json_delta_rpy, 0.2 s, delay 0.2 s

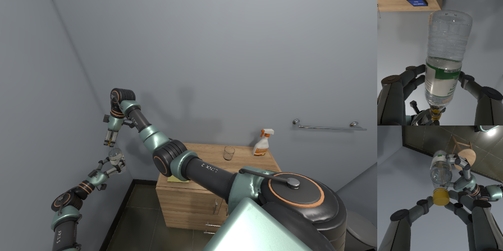R 706 -58 1234, 18 46 -87, -93 36 0, 21, tips 0 -19 145, 12 23 146, -12 15 146. L 697 -50 1113, 47 -88 -1, 88 47 -6, 57, tips 0 40 145, 12 -33 146, -12 -35 146. Camera 124 -57 1645, 62 -53 -58, -65 -76 0

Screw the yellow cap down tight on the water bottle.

{"right": {"grip": 0.05}, "left": {"position": {"x": -14.9, "y": 27.9, "z": 0.2}, "grip": 0.84, "thumb": {"thumb_x": 0.0, "thumb_y": 5.7, "thumb_z": 0.1}, "index": {"index_x": 0.0, "index_y": -7.9, "index_z": 0.4}, "middle": {"middle_x": 0.0, "middle_y": -6.7, "middle_z": 0.1}}}
